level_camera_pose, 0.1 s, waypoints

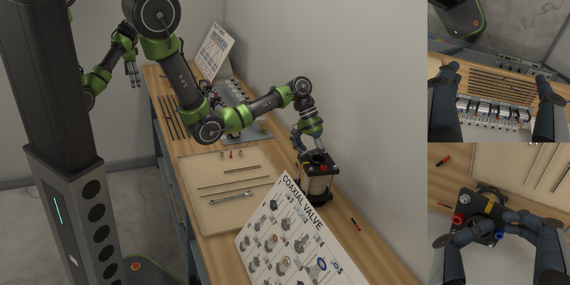R 329 732 1042, 1 100 1, -65 0 76, 13, tips 0 -15 129, 12 14 130, -12 15 131. L -361 644 1492, 0 100 0, -44 0 90, 126, tips 0 75 145, 12 -74 147, -12 -74 147. Base. Camera 1780, 0 55 83, 100 -1 0
R582683510501600501435500576013t500500500i500500500m500500500 L410661623500600500456500590126t500500500i500500500m500500500 B500500500

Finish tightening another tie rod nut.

R582683513499600500403500525012t500501500 L410661623500600500455500589126
